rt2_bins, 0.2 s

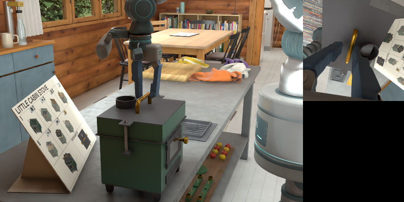R 571 208 286, 0 0 -100, 95 -30 0, 30. Base. Camera 479 1291 590, 5 -96 -29, -100 -5 0

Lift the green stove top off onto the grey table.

0 128 128 114 128 128 128 169 128 128 128
